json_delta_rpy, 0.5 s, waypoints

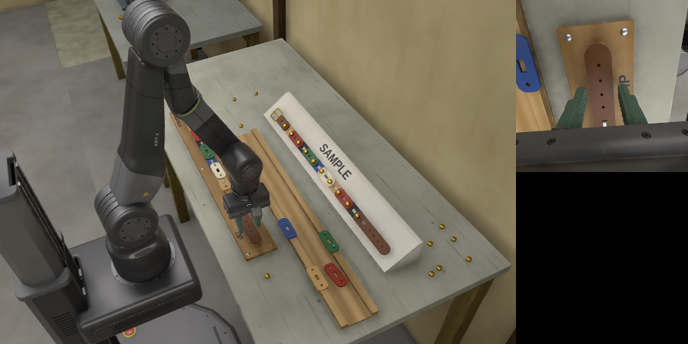R 344 -30 41, 0 0 -100, -100 1 0, 39. Base. Camera 83 -791 1020, 26 67 -70, 91 -41 -5

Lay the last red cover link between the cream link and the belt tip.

{"arm": {"position": {"x": 13.2, "y": -22.2, "z": 18.6}, "rotation": {"roll": 0.0, "pitch": 0.0, "yaw": 9.6}, "grip": 0.72}, "base": {"forward": 0.0, "left": 0.5, "turn_left": 0.0}}
